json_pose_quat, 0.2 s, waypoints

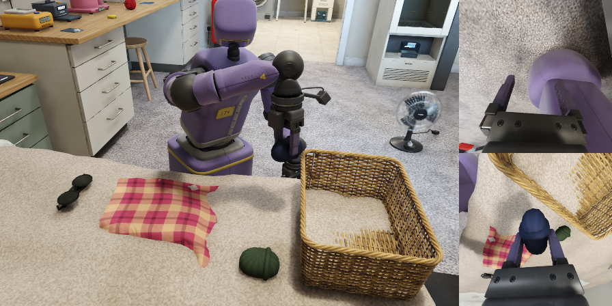R 489 -100 762, 11 1 -99, 99 -3 11, 39. L 251 195 383, -1 0 -100, 0 -100 0, 68. Camera 978 -605 1148, -70 50 -51, 57 82 2
{"right": {"position": [0.489, -0.100, 0.762], "rotation": [0.034, 0.716, 0.696, 0.041], "gripper": 0.039}, "left": {"position": [0.251, 0.195, 0.383], "rotation": [0.000, -1.000, 0.000, 0.003], "gripper": 0.068}}

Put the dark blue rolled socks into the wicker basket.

{"right": {"position": [0.500, -0.076, 0.764], "rotation": [0.043, 0.662, 0.747, 0.056], "gripper": 0.030}}
